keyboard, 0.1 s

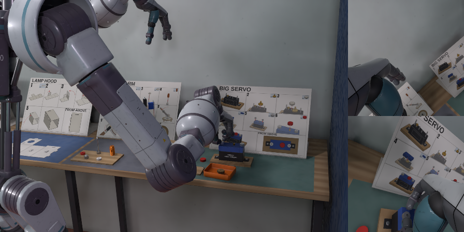R 172 624 1536, 1 100 -3, 68 2 73, 8, tips 23 38 133, 26 79 135, 8 54 92. L -73 191 1644, 0 100 0, -52 0 -85, 119, tips 21 14 152, 30 -130 154, 6 -130 154. Base. Camera 704, -1 31 95, 100 5 0

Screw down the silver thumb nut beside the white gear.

R> w1 q10 x1
